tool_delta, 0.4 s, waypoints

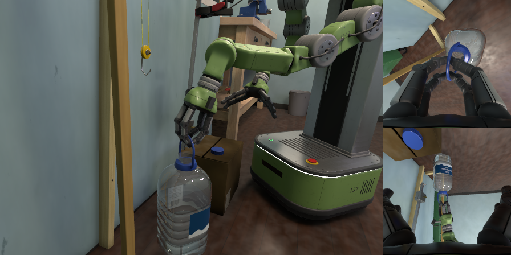R 221 214 891, -41 69 -60, 82 0 -57, 126, tips 18 -101 127, 18 102 129, -18 102 129, -18 -102 129. L -5 236 625, -34 92 -19, 81 39 44, 0, tips 18 6 147, 18 -2 144, -18 -2 145, -18 7 148. Camera 657, 1 31 95, 100 -4 0

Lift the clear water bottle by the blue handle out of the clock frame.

R500500499500500500500t500500500i500500500m500500500r500500500 L474596445513523546500t501465475i500540467m500540465r500452458
